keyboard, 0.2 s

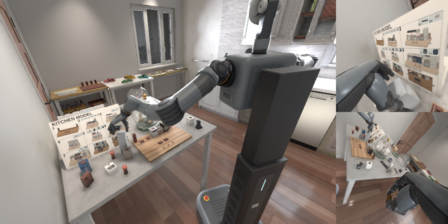R 548 319 1217, 0 100 1, -98 0 18, 1, tips 18 34 124, 25 59 124, 6 45 64, -14 43 56. L -332 500 748, 0 100 1, 99 0 17, 67, tips 17 -5 124, 27 -89 125, 6 -88 125, -13 -40 66. Base. Camera 1524, -2 45 89, 100 5 0

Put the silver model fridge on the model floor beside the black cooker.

R> x1 L> f20 w1
